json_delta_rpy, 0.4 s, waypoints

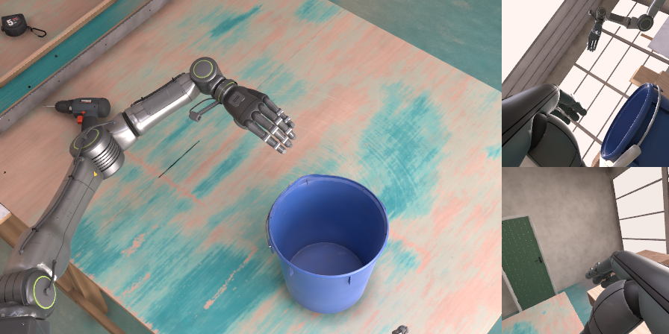R 727 -4 640, 18 79 -59, 97 -3 26, 114, tips 18 -13 147, 25 124 148, 5 125 149, -15 125 145, -33 123 122. L 639 648 333, 66 -44 -61, -20 68 -70, 101, tips 17 4 148, 25 -115 150, 5 -115 150, -15 -115 145, -33 -113 127. Camera 581 -511 1847, 0 59 -81, 100 -7 -5

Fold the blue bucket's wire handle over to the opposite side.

{"right": {"position": {"x": 0.6, "y": -0.1, "z": -0.3}}, "left": {"position": {"x": -4.4, "y": 3.9, "z": 6.0}, "rotation": {"roll": -0.4, "pitch": 0.0, "yaw": 0.4}, "thumb": {"thumb_x": 0.1, "thumb_y": -0.1, "thumb_z": 0.0}, "index": {"index_x": 0.0, "index_y": -0.1, "index_z": 0.0}, "middle": {"middle_x": 0.0, "middle_y": -0.2, "middle_z": 0.0}, "ring": {"ring_x": 0.0, "ring_y": -0.2, "ring_z": 0.0}, "little": {"little_x": -0.3, "little_y": -1.6, "little_z": -0.5}}}
